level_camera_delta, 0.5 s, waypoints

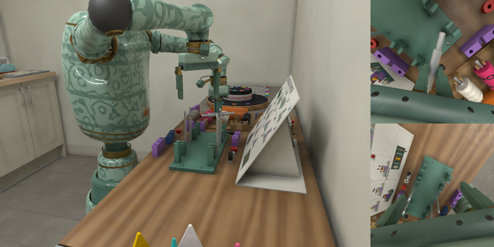R 37 174 857, 0 100 0, -92 0 -38, 110. L 128 318 1139, 0 100 0, -24 0 97, 15. Base. Camera 424, -1 30 95, 100 3 0

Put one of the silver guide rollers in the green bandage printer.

R500500500 L452516432499558500496
